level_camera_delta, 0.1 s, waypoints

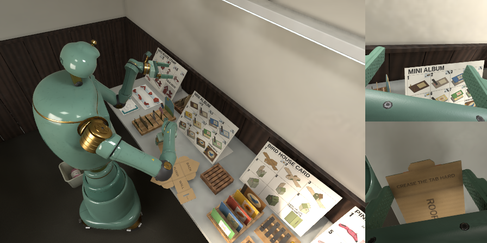R -43 1088 862, -14 94 31, 91 -1 42, 97. L -35 731 1106, 95 21 22, 23 1 -97, 110. Base. Camera 1981, 5 72 69, 100 -6 0

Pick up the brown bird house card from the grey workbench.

R503410492533499515490 L500499500500500501500 B500500500
